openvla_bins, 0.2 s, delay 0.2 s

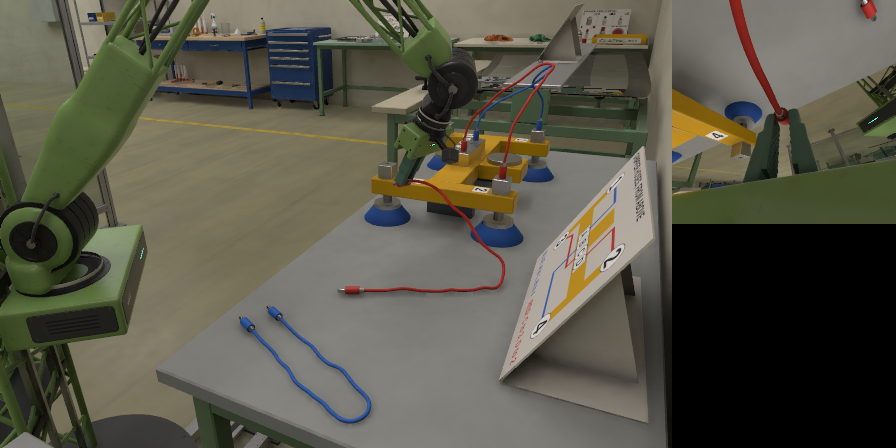R 137 -85 1080, -30 73 61, -70 27 -67, 14. Base. Camera 533, -4 -91 -40

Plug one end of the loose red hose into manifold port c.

131 114 126 120 129 120 0 128 128 128
